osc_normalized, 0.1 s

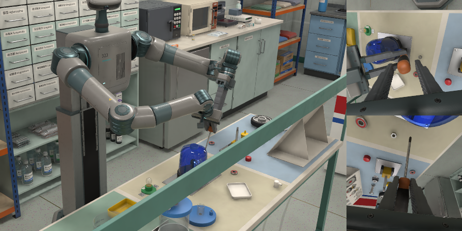R 598 154 180, -20 62 -76, -97 -23 7, 26. L 593 197 253, 5 -46 -89, -24 86 -46, 52. Base. Camera 1623 -1442 1020, -57 73 -38, 78 63 3

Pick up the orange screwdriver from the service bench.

[0.000, 0.000, 0.000, 0.000, 0.000, 0.000, 0.99, 0.001, -0.030, -0.057, 0.000, 0.000, 0.000, 0.19, 0.000, 0.000, 0.000]
